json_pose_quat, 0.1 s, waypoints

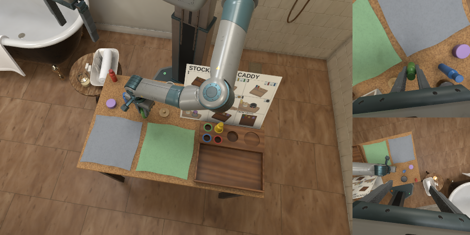R 499 -155 1301, 0 0 -100, 0 -100 0, 128. L 507 42 850, 0 0 -100, 0 -100 0, 29. Base. Camera 824 390 1858, -34 -17 -92, -49 87 2
{"right": {"position": [0.499, -0.155, 1.301], "rotation": [0.000, 1.000, 0.000, -0.001], "gripper": 0.128}, "left": {"position": [0.507, 0.042, 0.850], "rotation": [0.001, -1.000, -0.002, 0.000], "gripper": 0.029}, "base": [0.000, 0.000, 0.000]}

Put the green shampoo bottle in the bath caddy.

{"right": {"position": [0.500, -0.155, 1.301], "rotation": [0.000, 1.000, -0.001, -0.001]}, "left": {"position": [0.507, 0.042, 0.865], "rotation": [-0.001, -1.000, 0.000, 0.001], "gripper": 0.019}, "base": [0.001, 0.000, 0.000]}
